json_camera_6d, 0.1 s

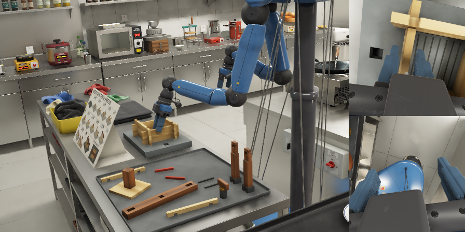R 288 -166 2247, -14 88 45, 60 -29 75, 94. L -81 59 1846, -27 95 14, -44 -25 86, 27. Base. Camera 719, -7 -95 -31
{"right": {"position": [0.288, -0.166, 2.247], "rotation": [-0.790, -0.370, 0.489, 0.597, -0.288, 0.748], "gripper": 0.094}, "left": {"position": [-0.081, 0.059, 1.846], "rotation": [-0.859, -0.169, -0.483, -0.436, -0.253, 0.864], "gripper": 0.027}, "base": [0.000, 0.000, 0.000]}

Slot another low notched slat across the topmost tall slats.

{"right": {"position": [0.288, -0.166, 2.247], "rotation": [-0.790, -0.370, 0.489, 0.597, -0.288, 0.748], "gripper": 0.094}, "left": {"position": [-0.078, 0.043, 1.842], "rotation": [-0.859, -0.171, -0.483, -0.436, -0.252, 0.864], "gripper": 0.027}, "base": [0.000, 0.000, 0.000]}
